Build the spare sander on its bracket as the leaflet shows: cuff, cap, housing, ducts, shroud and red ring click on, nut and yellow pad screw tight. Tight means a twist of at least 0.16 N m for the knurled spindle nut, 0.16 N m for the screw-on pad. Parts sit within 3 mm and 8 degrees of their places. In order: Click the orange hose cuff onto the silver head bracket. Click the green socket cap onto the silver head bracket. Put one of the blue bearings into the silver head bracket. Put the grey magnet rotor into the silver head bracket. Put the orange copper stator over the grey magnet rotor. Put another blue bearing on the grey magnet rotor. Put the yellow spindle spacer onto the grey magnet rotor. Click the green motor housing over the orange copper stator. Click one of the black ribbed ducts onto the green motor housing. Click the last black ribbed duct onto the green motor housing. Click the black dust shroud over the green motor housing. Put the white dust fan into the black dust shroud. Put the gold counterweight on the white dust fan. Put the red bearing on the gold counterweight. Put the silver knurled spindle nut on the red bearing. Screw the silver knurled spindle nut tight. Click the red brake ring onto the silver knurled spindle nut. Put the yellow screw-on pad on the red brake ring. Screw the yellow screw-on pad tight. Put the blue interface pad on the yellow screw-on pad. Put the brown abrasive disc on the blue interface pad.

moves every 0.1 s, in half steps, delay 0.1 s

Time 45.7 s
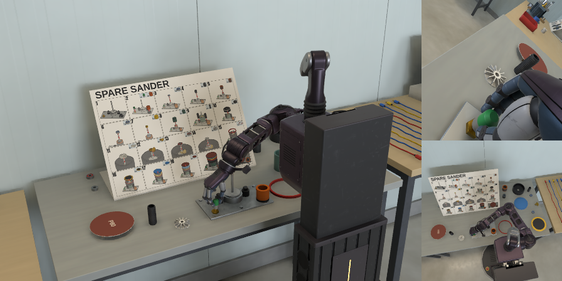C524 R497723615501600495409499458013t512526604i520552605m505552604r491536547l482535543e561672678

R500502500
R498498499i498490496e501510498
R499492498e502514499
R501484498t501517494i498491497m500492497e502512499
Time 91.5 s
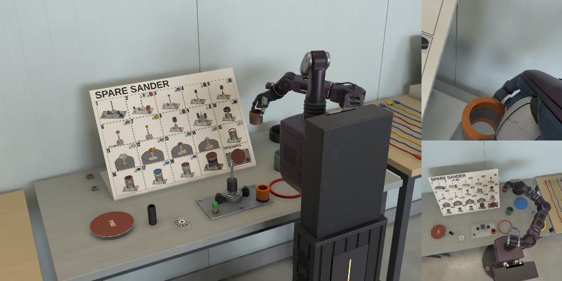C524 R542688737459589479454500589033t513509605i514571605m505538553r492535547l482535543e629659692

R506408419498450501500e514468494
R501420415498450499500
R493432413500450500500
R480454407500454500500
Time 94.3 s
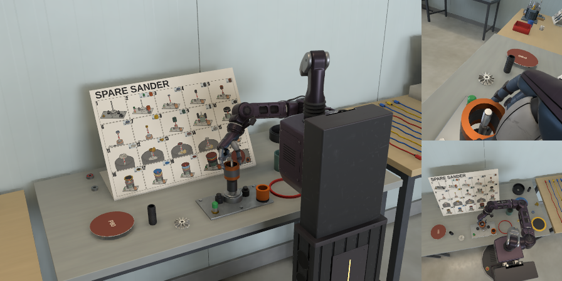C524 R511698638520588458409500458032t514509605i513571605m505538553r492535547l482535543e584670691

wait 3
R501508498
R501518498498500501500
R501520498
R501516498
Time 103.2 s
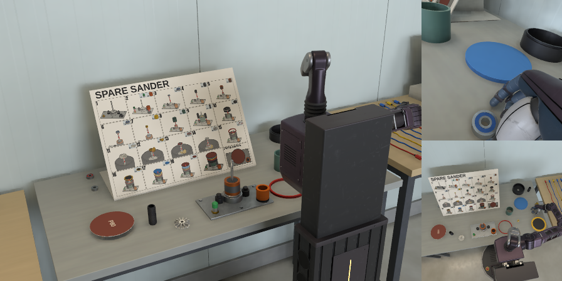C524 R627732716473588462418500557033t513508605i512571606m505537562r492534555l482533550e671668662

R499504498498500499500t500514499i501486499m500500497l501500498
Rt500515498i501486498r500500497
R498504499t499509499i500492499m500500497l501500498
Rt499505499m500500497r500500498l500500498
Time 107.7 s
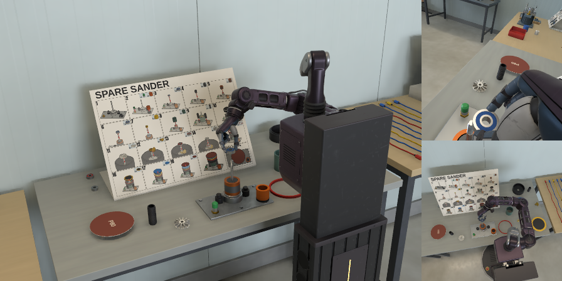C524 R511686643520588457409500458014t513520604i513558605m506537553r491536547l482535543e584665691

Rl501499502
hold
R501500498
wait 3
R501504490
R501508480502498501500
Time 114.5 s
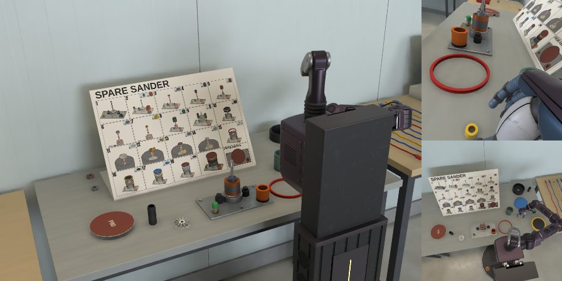C524 R595719687504588453400499491028t513512604i513567605m506537562r492534555l482533550e665671669

R502502501
hold
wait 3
R496498499
hold
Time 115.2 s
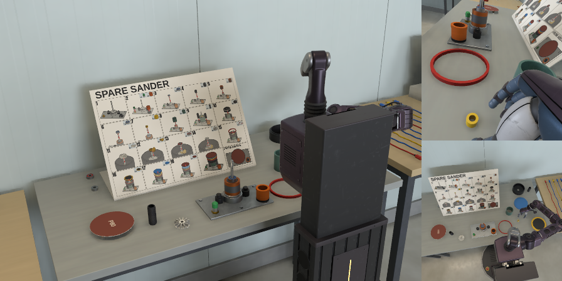C524 R597721688504588453400500491028t513512604i513567605m506537562r492534555l482533550e665671668

hold
R498500499
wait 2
R494508492t500505500i500495500
R490516483
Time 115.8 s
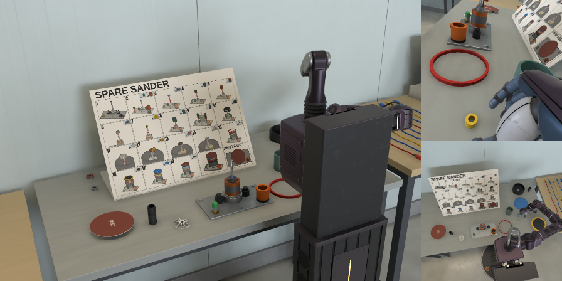C524 R597720688504588453400500491027t513512604i513567605m506537562r492534555l482533550e665671669

R483530472
R478540467t500504500i500496500m500500499e498506501
R481546472t500499500i499500500m499500500
R490540485t500504499i500495499m500500499
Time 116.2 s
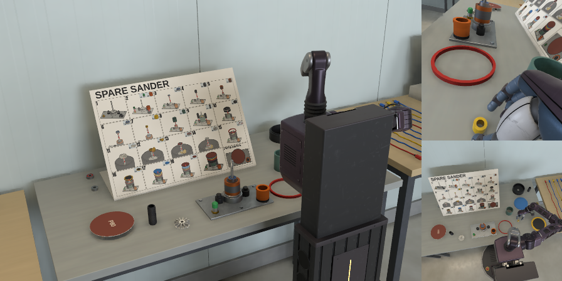C524 R593727682504588453400500491019t513517604i513561605m506537562r492534555l482533550e665672669

R497530495t499500500i500501500m500500501
R499518498
R498508499
Rt500499500
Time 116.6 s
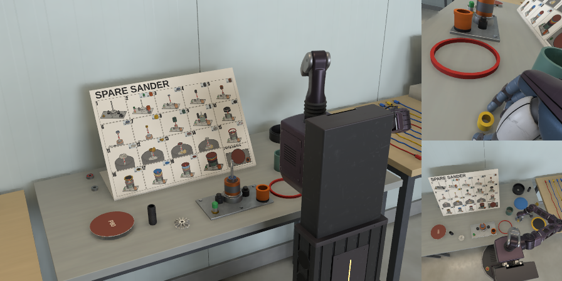C524 R593732681504588453400500492019t513517604i513561605m505537563r492534555l482533550e664674669

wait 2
R499500498t499504500i499496500
R499498498
R499498498
R501498498t500504500i500495500
Rt500504500i500495500
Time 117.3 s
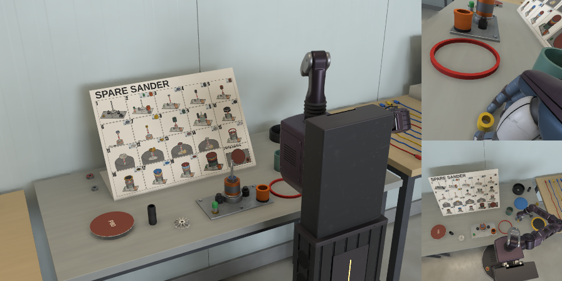C524 R593732681504588453400500492014t512521604i512558605m505537563r492534555l482533550e664674669

Ri500495500
Rt500503500i501495500
Rt500503500i501495500
Rt500501500i500498500
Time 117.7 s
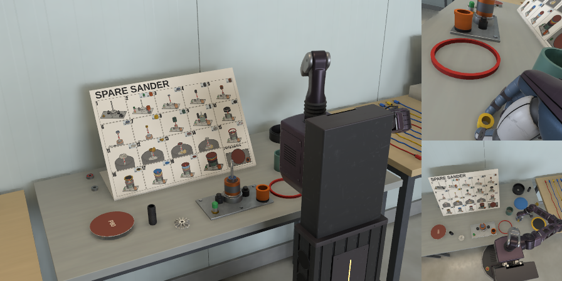C524 R593732681504588453400500492008t512524604i513553606m505537563r492534555l482533550e664674669

Rt500503499i500496498m500500499
Rt501508498i501492497m500500497r500500498l500501499
R498488499t501512497i502489496l500500498
R498464499m500500497r500500498
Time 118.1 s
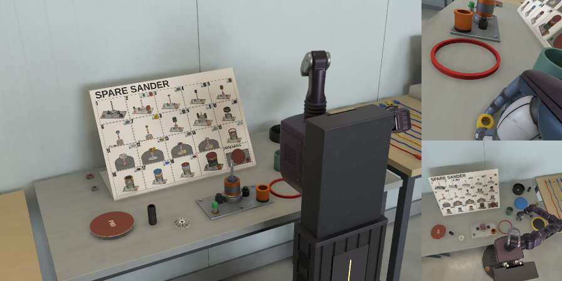C524 R593732681504588453400500491007t512524604i513551605m505537562r492534555l482533549e664674669

R487440494500498500500t501512497i502489497m500500497r500500498l501500498
R471424486500496500500r500500498l501500498
R443426472500492500500m500500497r500500498
R418438459500490500500r500500498l500500498
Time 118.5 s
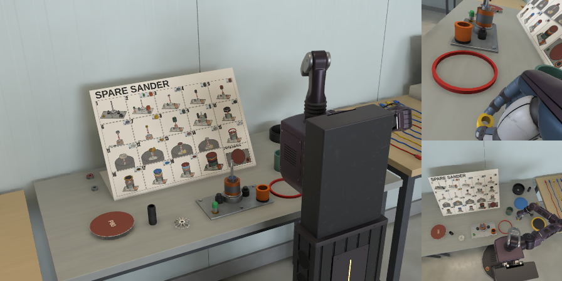C524 R591722680505588454400500490006t512526604i514551605m505537558r492534552l483533547e665671669

R399452452500488500500
R395456450499488502500i501489496m500500498r500500498l500500498e429516555
R393458450498488501500e418508558
R395458450498488501500t502511497m500500498r500500498l500501499
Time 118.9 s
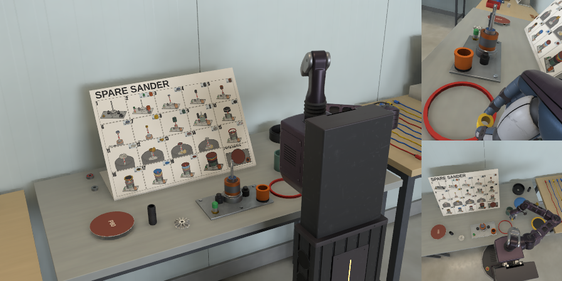C524 R573711672509589454402500482006t512526604i513551605m506537556r492534550l482533545e654674678

R394456448500488500500
R396456449500488500500m500501498r500501499l500501499
R394456448500488500500
R394456448499488502500
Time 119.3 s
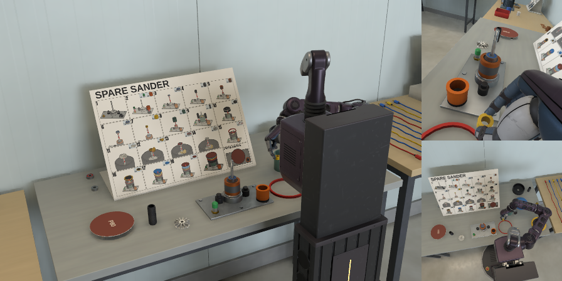C524 R552703662513588455404501474006t513525604i513551605m506537554r492534548l482534544e634675689

R395456450501488502500r499501499l500501499e380480523
R396456449499488502500e374470513
R396456449499488502500
R396456449499488502500
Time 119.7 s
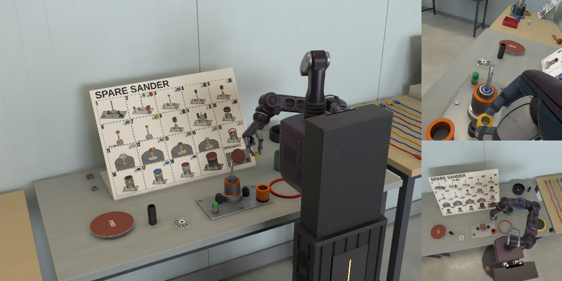C524 R531694652517588456406500465006t513525604i513551605m506538553r491535547l482535543e608671694

R411464455502490501500
R433474465502494501500
R460484479499496502500
R484492491499498502500
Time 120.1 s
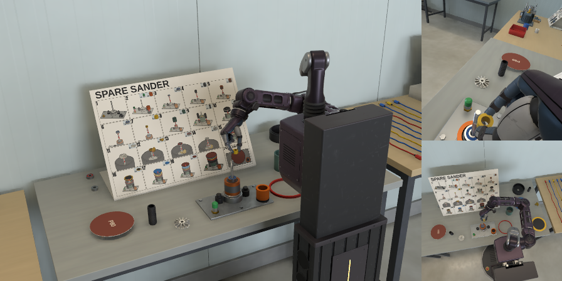C524 R513687644520588458409501458006t513525604i513551605m506538553r491535547l482535543e586666692

hold
hold
hold
hold
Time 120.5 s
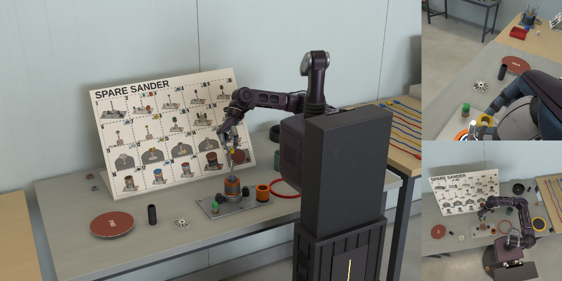C524 R511686643520588458410500457006t513525604i513551605m506538553r491535547l482535543e584665691

hold
hold
R501500496
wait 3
R499504489
R499510481502500501500
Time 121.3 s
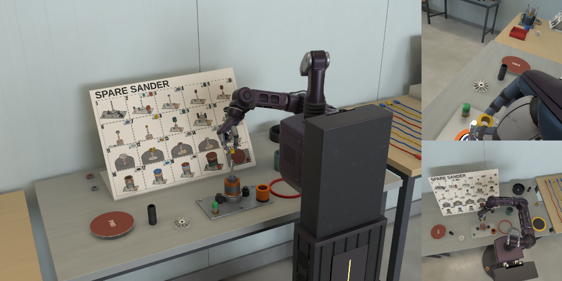C524 R512686643520588457409500457006t513525604i513551605m506538553r491535547l482535543e584666691

R499516475
R499520475504500501500
R499520481
R498520491
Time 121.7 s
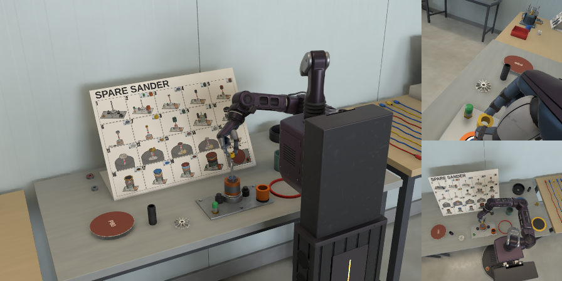C524 R512688639520589458409500457006t513525604i513551605m506538553r491535547l482535543e583667691

R499516498
R499510498
R501504498
hold
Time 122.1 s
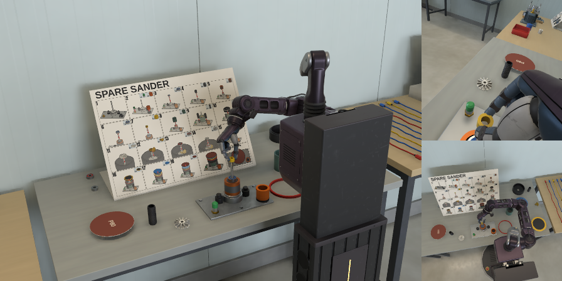C524 R511692638519589459410500457006t513525604i513551605m506538553r491535547l482535543e583668691

hold
hold
R499510498t500512496r500501500
R499524498
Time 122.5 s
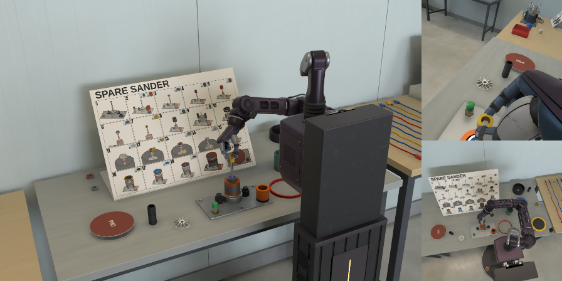C524 R512692638519589459410500457006t513525604i513551605m506538553r491535547l482535543e584669691

R499546498e506518500
R501560498e507528498
R501562498
R499554498
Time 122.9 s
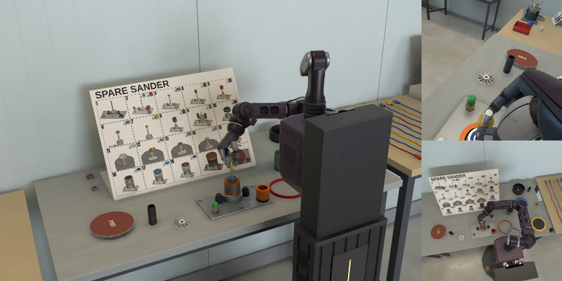C524 R511700638520589459410500457006t512526604i513551605m506538553r491536547l482535543e584672691

R499534498
R499520498
hold
hold
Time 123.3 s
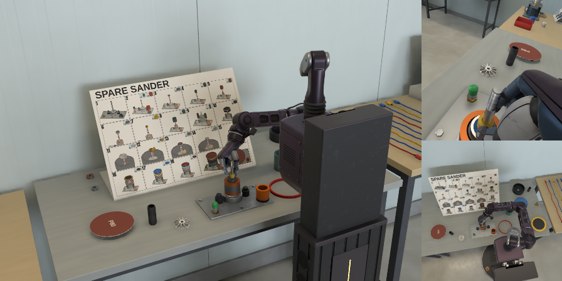C524 R511708638519589459410500457006t512526604i513551605m506538553r491536547l482535543e585677690

hold
Rt501506498i501494498
Rt501500500i500499500
R501498498t500498500i500502500
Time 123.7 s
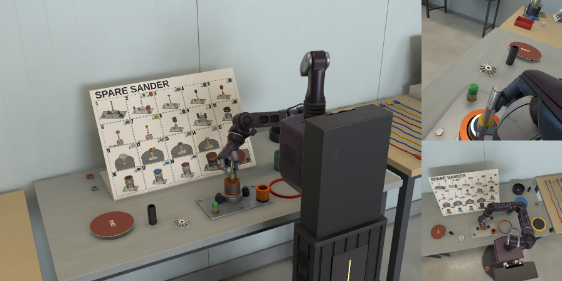C524 R511708638519589459410500457006t512526604i513551605m506538553r491536547l482535543e585677690

Rt500496500i500504500
Rt500493500i500509500m500500502r500500501l500500501
Rt500493500m500499505r500500503l500498504
Rt501496500m500500505r500498505l500499503
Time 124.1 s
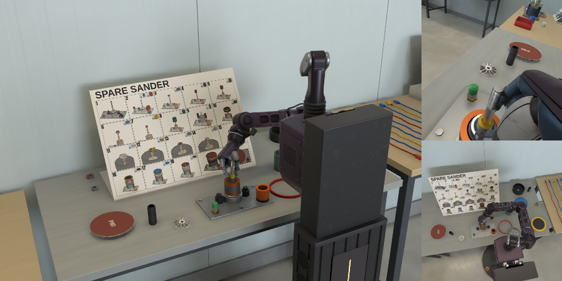C524 R511708638519589459410500457012t512522604i513556605m506538553r491536547l482535543e585677690

Ri500501500m500500505r500499503l501498505
Rm500500504r500498504
Rm500499504l501499503
R499492498r500499503
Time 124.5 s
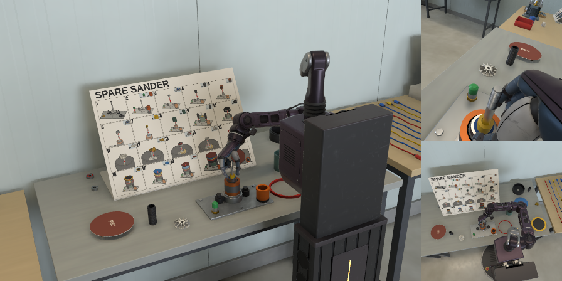C524 R511708638519589459410500457019t513518604i513561606m506538559r491535552l482533547e585677690

R499476498l500500501
R501450498
R502424501501502498500r500500501l500500501
R512414509501506498500
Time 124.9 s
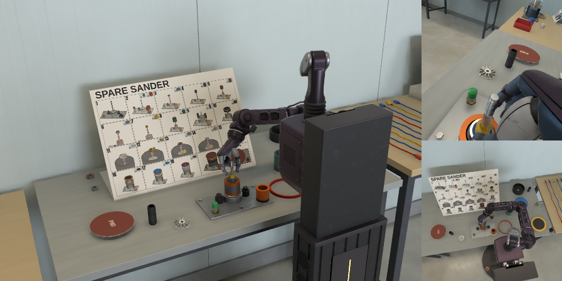C524 R511703638519589459409500457018t513517604i513561606m506537562r492534555l482532549e585675690

R528426526500512500500
R547450546500518500500e569464521
R565476566500526500500
R575492575500530500500
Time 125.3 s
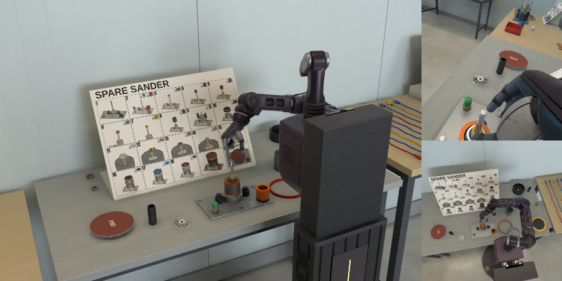C524 R516689643516589458406500465018t513517604i513560606m506537562r492534556l482532550e591666693

R580498580502532501500
R578500579502532499500
R578504579502532499500
R578512579501532498500
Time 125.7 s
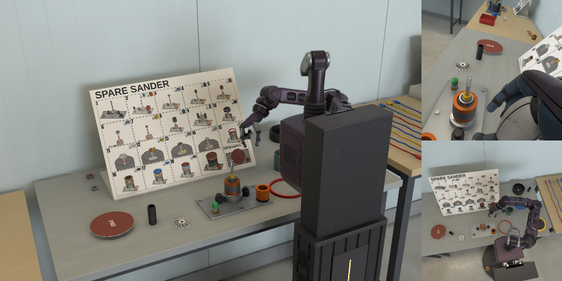C524 R530688657508590457401500483018t513517604i513560606m506537562r492534556l482532550e615666695

R578518578501532498500
R576526577502532499500e601504465
R574532576502530501500e594500461
R575540575502530501500
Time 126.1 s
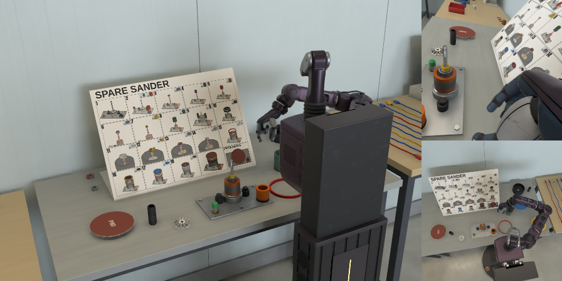C524 R545691673498590456400501505018t513517604i513560606m506537562r492534556l482532550e636667689

R574542572502530499500
R573542574502530499500
R571540573502530499500
R562534563502526501500
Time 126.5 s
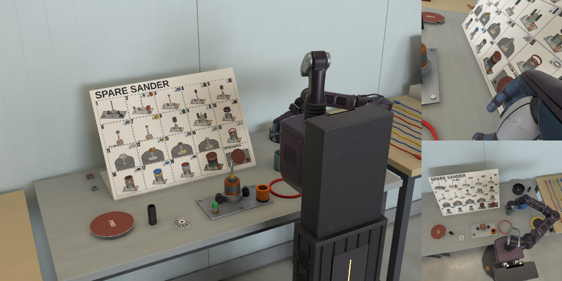C524 R562699690488590459404500529018t513517604i513560606m506537562r492534556l482532550e652668681

R544524543500518500500
R524514525501510498500
R509506511
hold
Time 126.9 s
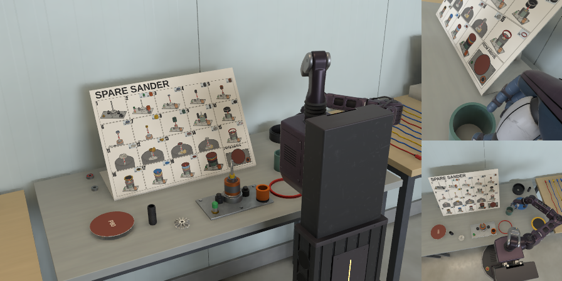C524 R572705700482590461409500542018t513517604i513560606m506537562r492534556l482532550e658668676

R499500498
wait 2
Rt500497501i500504501m499500504
Rt500489502i502513501m499502517
Rt500479501i504522500m498519536
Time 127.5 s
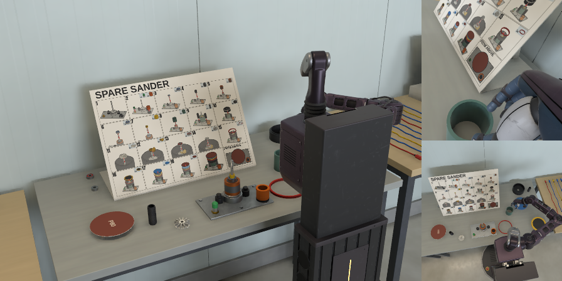C524 R572705701483591462409500542021t513516605i513563606m505536564r492534556l482532550e658668676

Rt500476498i504523498m498546538
Rt500482497i505516497m501546525
Ri504508498m502536508
Rm502517500
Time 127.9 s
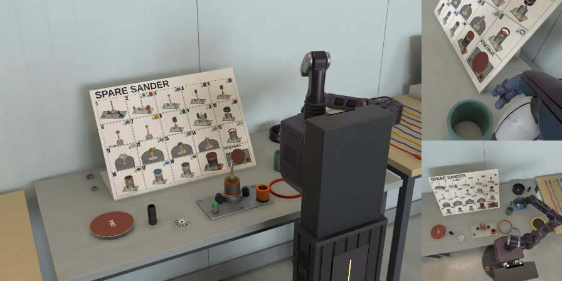C524 R572705701483591462409500542079t513492604i518587605m504579605r492534556l482532550e658668676

hold
hold
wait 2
R499510498500502500500t500501500i500499500m500499500
R499518498
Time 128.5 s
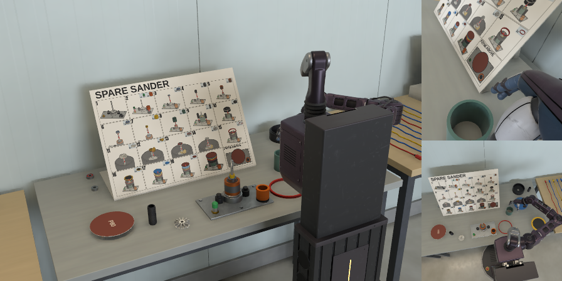C524 R572705701483591462409500542080t513489603i520589604m505590605r492534556l482532550e658668676

R499516498
hold
hold
hold
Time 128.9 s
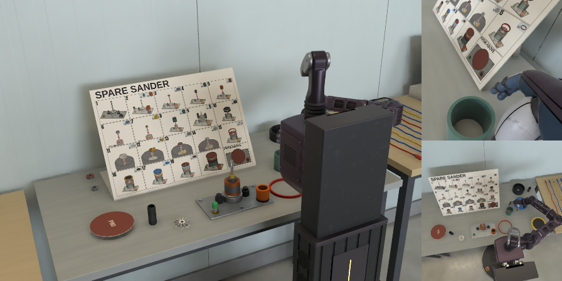C524 R572708701482591462410500543080t513490603i520588604m505589605r492534556l482532550e659669676

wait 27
R497500497
R491506495
R482512491
R471524486
R464532482
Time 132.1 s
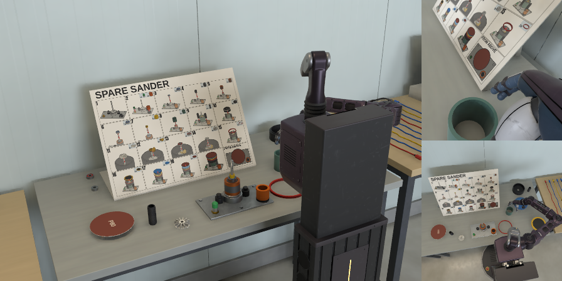C524 R570710700482591462410500543080t513490603i520588604m505589605r492534556l482532550e658670676

R473540486
R484540491
R495532496
R499520498
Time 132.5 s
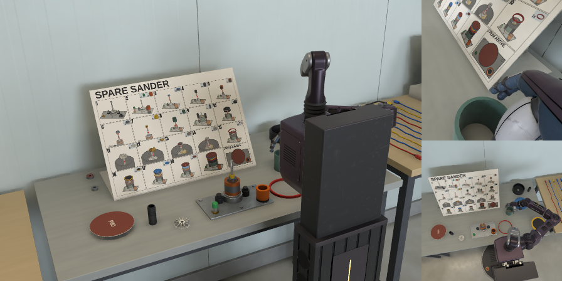C524 R565717698482591461410501543080t513490603i520588604m505589605r492534556l482532550e655673678

R499510498
R499504498
hold
hold
hold
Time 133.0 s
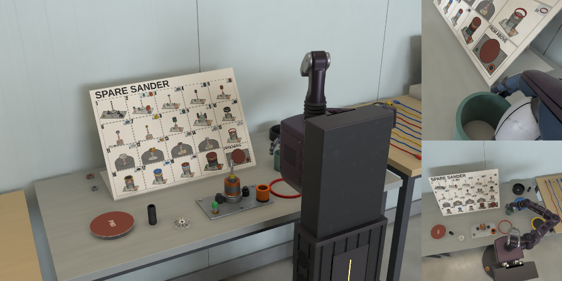C524 R565719698482591462410500543080t513490603i520588604m505589605r492534556l482532550e654674678

hold
Rt500509501i500494501m500495500
Rt500510501i500491501
Rm500495500
Rt500507500i500494500m500495500
Rt500502500i500499500m500495500
Rm500495500
Rt500508501i500495501m500497501
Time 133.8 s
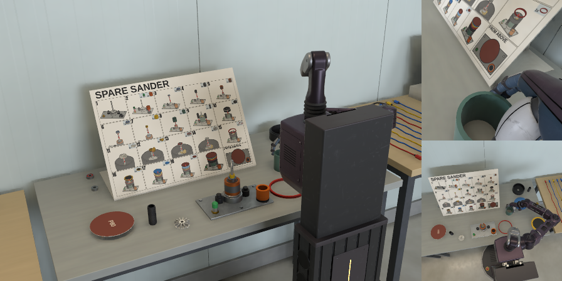C524 R565719698482591462410500543069t513499604i520581605m505581605r492534556l482532550e654674678

Rt500522499i499488501m500492500r500500498l500501498
Rt502535496i499482500m500486499l501500498
Rt502538494i499480500m500483498r500500497
Rt503537494m500482498l501500498
Rr500500498
Rr500500498l500500498
Rr500500498l500500498
hold
Rr500500498l500500498
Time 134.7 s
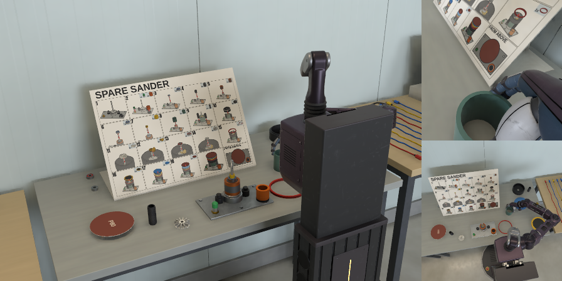C524 R565719698482591462410500543065t513502605i521580605m505580605r492533551l482533546e654674678

R499484502
R500458506502502501500
R504434522502512501500r500501498l500501499e506472500
R511424544500524500500e508464500
R515420564500532500500
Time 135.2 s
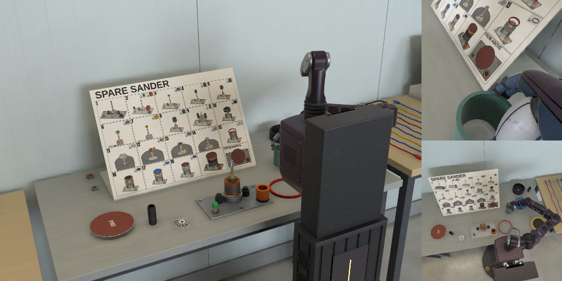C524 R566713700481591463411500545065t513502605i521580605m505580605r492533549l482533544e655672678

R516420571499536502500
R516420571500536500500
R516422571500536500500
R515422573500538500500
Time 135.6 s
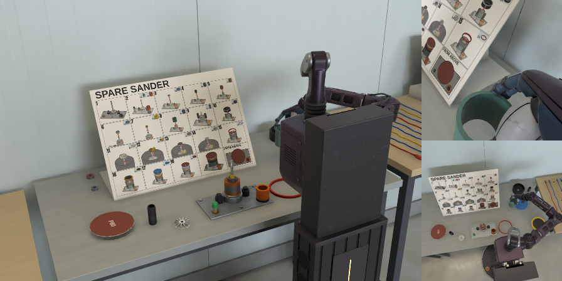C524 R568699712473590467422500562065t513502605i521580605m505580605r492534548l482534544e656666679

R514424570500538500500
R514422568502536501500
R513424566502534499500
R513434558502530499500
